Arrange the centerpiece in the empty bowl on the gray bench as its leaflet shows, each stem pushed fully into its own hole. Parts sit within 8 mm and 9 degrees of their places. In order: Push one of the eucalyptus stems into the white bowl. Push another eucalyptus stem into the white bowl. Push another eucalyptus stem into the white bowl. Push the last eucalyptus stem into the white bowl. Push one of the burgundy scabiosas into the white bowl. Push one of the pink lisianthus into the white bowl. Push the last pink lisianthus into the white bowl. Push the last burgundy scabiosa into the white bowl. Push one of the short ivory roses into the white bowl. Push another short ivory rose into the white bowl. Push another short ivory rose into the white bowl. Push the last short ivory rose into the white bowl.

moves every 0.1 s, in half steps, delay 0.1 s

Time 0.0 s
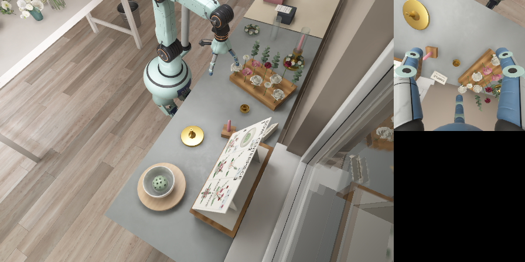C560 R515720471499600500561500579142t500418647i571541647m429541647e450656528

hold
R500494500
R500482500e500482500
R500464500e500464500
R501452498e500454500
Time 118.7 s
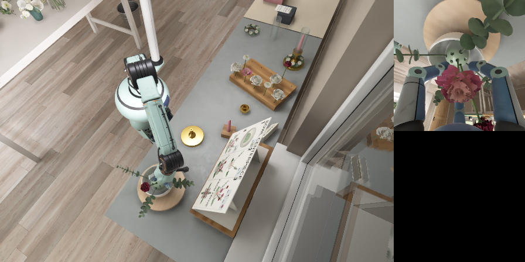C560 R444769341466594505469494405045t500469646i526515646m474515646e439670410

R508488499t500495500i505503500m495503500
R508488499
R508488499t500495500i505503500m495503500
R507486497i503502500
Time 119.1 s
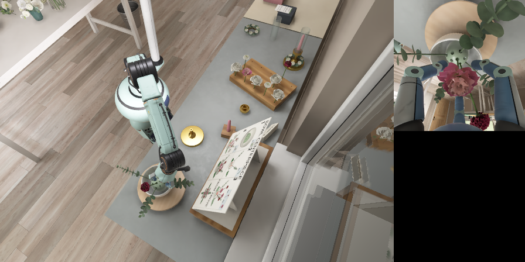C560 R445767340466594505469494405055t500465646i531517646m469517646e439670410

R506484499t500495500i504503500m495503500
R506482499t500496500i503502500
R506482499t500495500i504503500m496502500
R508480499
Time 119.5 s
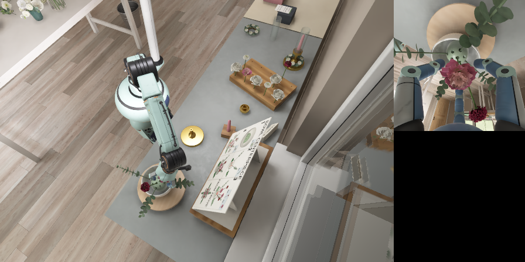C560 R446763340466594505469494405065t500459646i535520646m465520646e440669411

R508480499
hold
R501496498
hold
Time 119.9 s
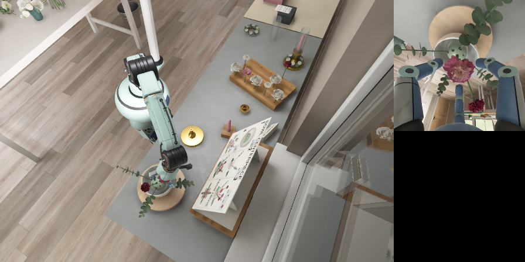C560 R448760340466594505469494405071t500456646i538522646m462521646e440668412

hold
hold
hold
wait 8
R504490501
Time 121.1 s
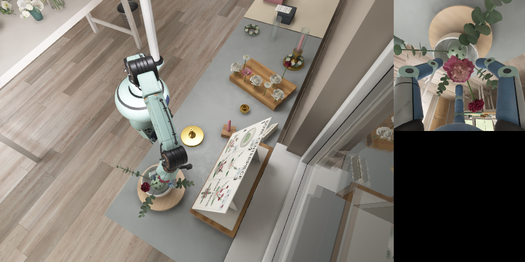C560 R448759340466594505469494405071t500456646i538522646m462521646e440668412

R509480501t500501500i499499500m501500500
R513476512i500499500
R520480524498502499500
R527482541498504496500
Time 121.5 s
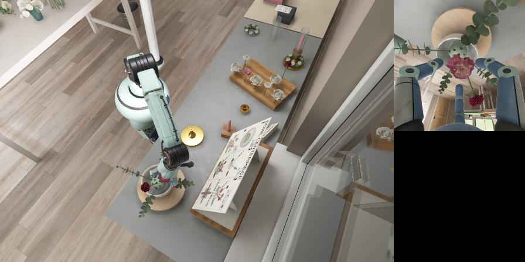C560 R451755342466594505469494405070t500457646i538521646m463522646e440666415

R535484557499504494500
R545482574497504493500
R554482590497506493500
R560482602497506493500
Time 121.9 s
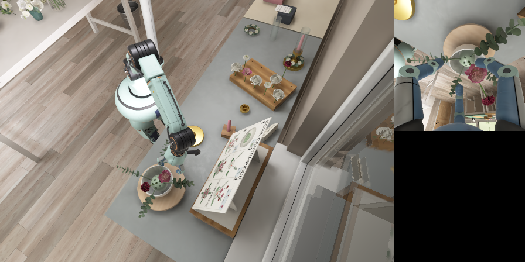C560 R461751358471596504465493407070t500457646i538521646m463522646e441656426

R564484607497506493500
R565486608500508493500
R564488607500508493500
R565492605500508493500
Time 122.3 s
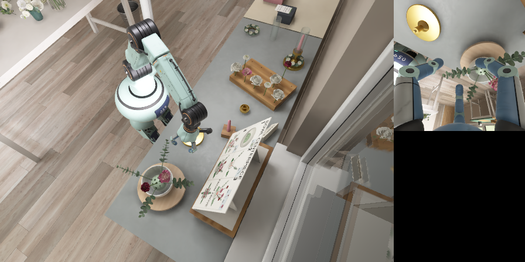C560 R475748382475597503460492409070t500457646i538521646m463522646e442648441

R567492609500508493500
R567494606500508493500
R568496608499508492500
R567498606499506492500
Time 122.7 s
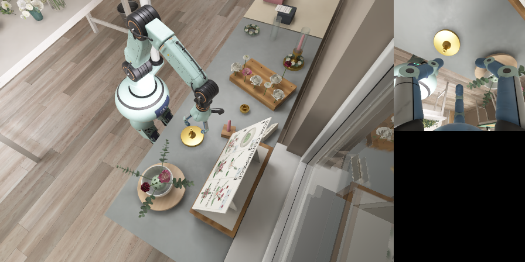C560 R489747406481598502455493411070t500457646i538521646m463522646e442644452

R565498608500506493500
R568500608500508493500
R570502609500508493500
R567506606500508493500
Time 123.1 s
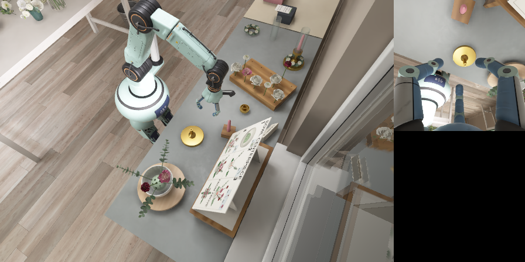C560 R504747430485599501450493414070t500457646i538521646m463522646e444642460

R568506608500508493500
R569508606500506493500
R571510607502506494500
R571512607502508494500
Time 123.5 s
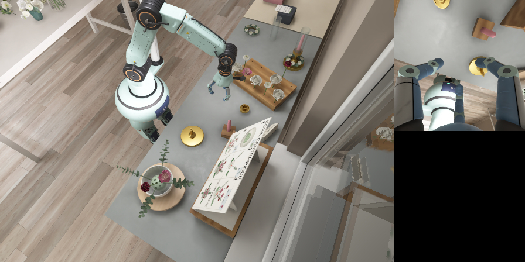C560 R519749453489599500445495416070t500457646i538521646m463522646e451644466

R571512607500508493500
R571514607500508493500
R571518604500506493500
R571520604500506493500
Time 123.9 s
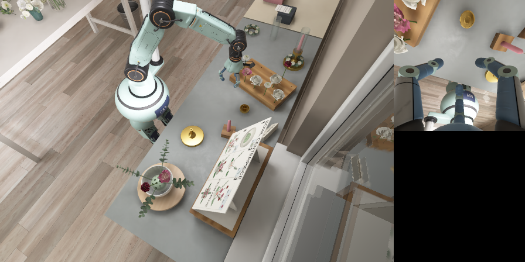C560 R534752476494600500440496420070t500457646i538521646m463522646e460650474

R571522604502508494500
R566524596502508494500
R562524589502506494500
R551522573501504496500
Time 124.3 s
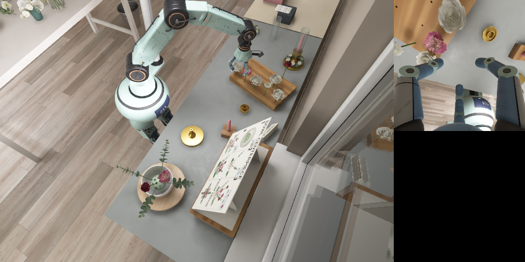C560 R548757498497600500436498423070t500457646i538521646m463522646e472658483

R541520556501504496500
R529516535
R518512520500502497500
R510508510500502497500
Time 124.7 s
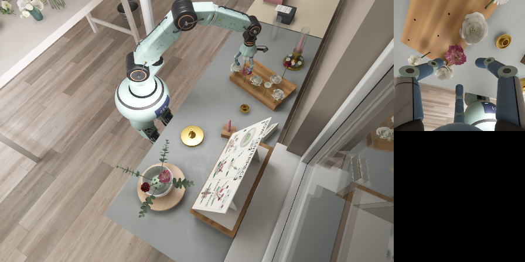C560 R554760506499600500435499424070t500457646i538521646m463522646e476664487

R505506503
R502502501
hold
hold
hold
